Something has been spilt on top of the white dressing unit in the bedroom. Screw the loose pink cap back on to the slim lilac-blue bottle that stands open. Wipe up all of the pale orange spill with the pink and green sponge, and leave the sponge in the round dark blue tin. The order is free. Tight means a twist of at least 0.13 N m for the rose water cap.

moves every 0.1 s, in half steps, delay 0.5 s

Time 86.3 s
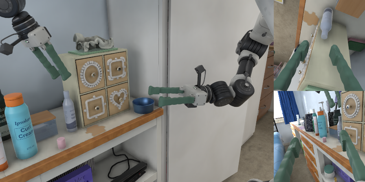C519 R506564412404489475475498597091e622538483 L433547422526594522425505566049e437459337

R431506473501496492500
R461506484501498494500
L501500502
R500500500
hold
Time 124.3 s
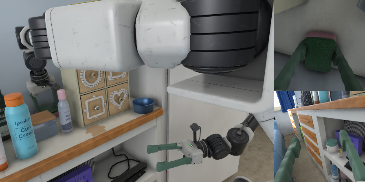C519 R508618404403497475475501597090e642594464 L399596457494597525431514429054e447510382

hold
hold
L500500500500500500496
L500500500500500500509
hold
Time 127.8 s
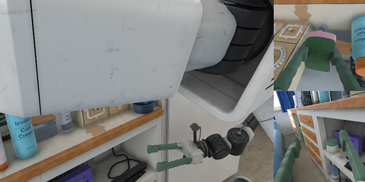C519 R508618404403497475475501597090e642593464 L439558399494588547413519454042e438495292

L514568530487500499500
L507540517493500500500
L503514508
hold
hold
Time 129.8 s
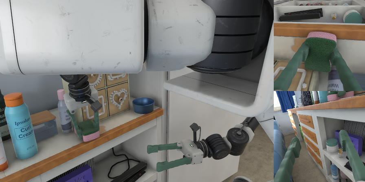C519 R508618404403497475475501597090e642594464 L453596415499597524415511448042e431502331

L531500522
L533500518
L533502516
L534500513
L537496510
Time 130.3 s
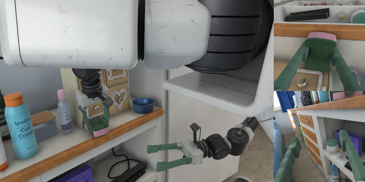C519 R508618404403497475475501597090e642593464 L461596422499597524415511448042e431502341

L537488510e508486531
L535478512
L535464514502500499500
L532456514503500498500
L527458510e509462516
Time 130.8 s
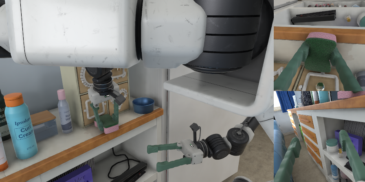C519 R508618404403497475475501597090e642593464 L470596426499597524415511448042e433503350

L522466506500500497500e510452515
L513480505e506466505
Le502486499
hold
hold
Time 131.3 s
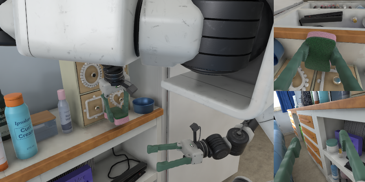C519 R508618404403497475475501597090e642594464 L479587429499597525415513448042e435495356

L504500502502502499500
L523496511506510498500
L545492525513520498500
L563486543523530498500
L571482558532536499500
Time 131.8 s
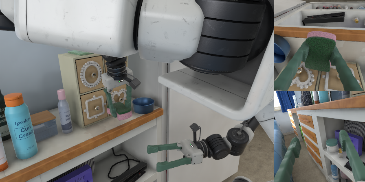C519 R508618404403497475475501597090e642593464 L481584430500597525415514448042e436491357

L566478571538536502500e499526506
L556474578542536504500
L544472582546534509500
L532474583548530515500
L520480576547526518500e495564486
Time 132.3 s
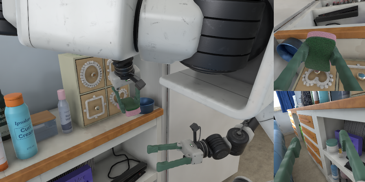C519 R508618404403497475475501597090e642593464 L493582439508592539407521470042e436495358

L513484569548520519500e493574476
L504490556544516517500
L499496543536510516500
L496496525523506511500
L496498508511502505500
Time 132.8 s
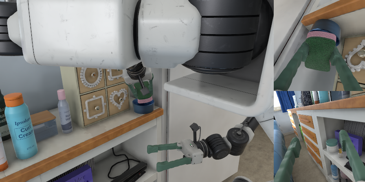C519 R508618404403497475475501597090e642594464 L505575460516571569401515507042e436507359

hold
hold
L500516497
L501532494
L500538493
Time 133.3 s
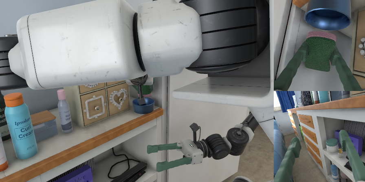C519 R508618404403497475475501597090e642594464 L505574469515553583402500518042e435521354

L498536494e503522490
L498534494
L498532494500500500538
L499522496
L499508498
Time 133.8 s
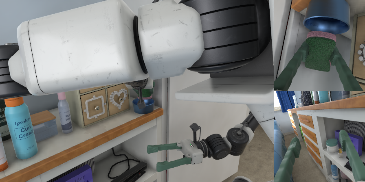C519 R508618404403497475475501597090e642594464 L505579468515553584402500518042e436526351

hold
hold
hold
hold
hold
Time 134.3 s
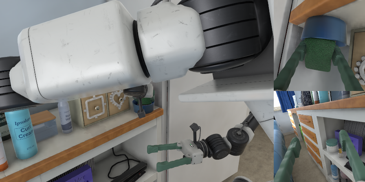C519 R508618404403497475475501597090e642594464 L505585467515553584402500518065e436530350

L499484491
L496468478
L494452467
L495442462497502500500e484442477
L494436457489508495500e482414478
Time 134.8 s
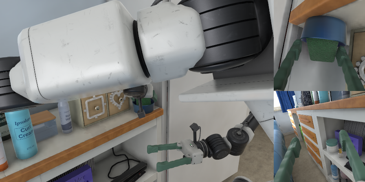C519 R508618404403497475475501597090e642594464 L505585467515553584402500518080e436530349

L492438451480514492500
L491442450472520488500
L492448447466526487500
L491452450465526486500
L493458456470524485500
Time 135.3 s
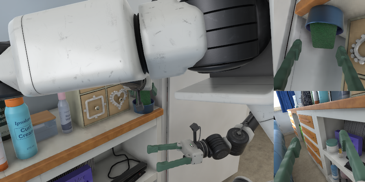C519 R508618404403497475475501597090e642594464 L503572459518555582402502520080e432517344

L496470471479518488500
L498486487
hold
hold
hold
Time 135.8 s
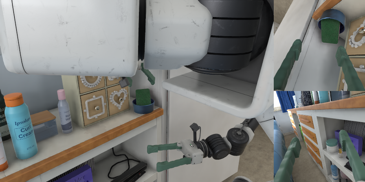C519 R508618404403497475475501597090e642594464 L501559445539570559409520536080e431498336

hold
hold
hold
hold
hold
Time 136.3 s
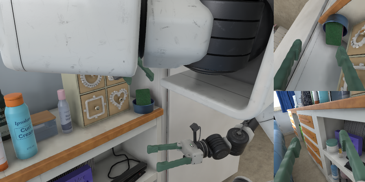C519 R508618404403497475475501597090e642594464 L501557444543571555411524539080e431496335

hold
hold
hold
hold
hold
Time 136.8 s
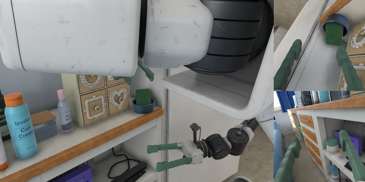C519 R508618404403497475475501597090e642594464 L501557444543571555411524539080e431496335

hold
hold
hold
hold
hold
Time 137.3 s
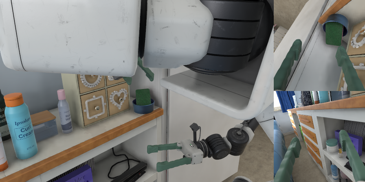C519 R508618404403497475475501597090e642594464 L501557444543571555411524539080e431496336

hold
hold
hold
hold
hold
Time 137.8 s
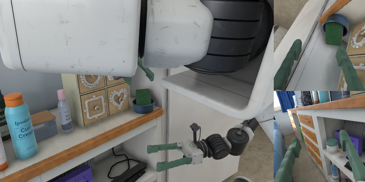C519 R508618404403497475475501597090e642594464 L501557444543571555411524539080e431496336

done
